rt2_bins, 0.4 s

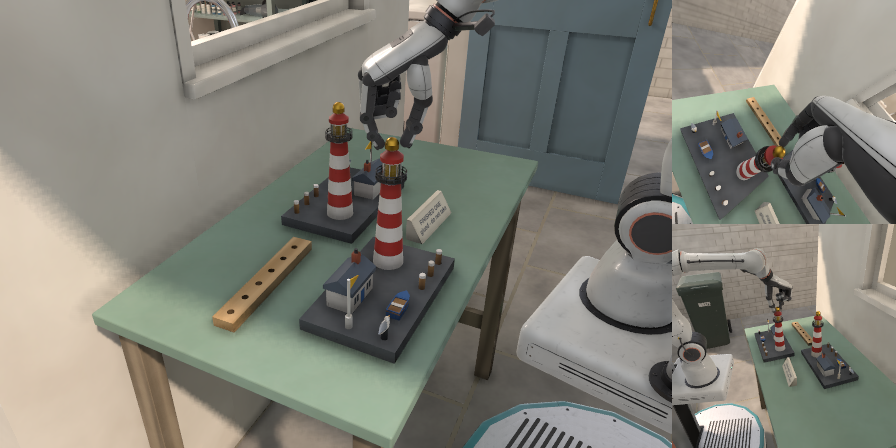R 466 179 287, -2 0 -100, 74 68 -2, 13, tips 21 43 176, 23 90 178, 9 63 99, -14 59 88, -31 58 79. Base. Camera -68 939 666, 57 -64 -51, -76 -65 -2

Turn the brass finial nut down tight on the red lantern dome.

0 128 128 128 128 128 128 255 117 136 128 139 120 128 128 128 128 128 128 128 128 128 128 128 128 128
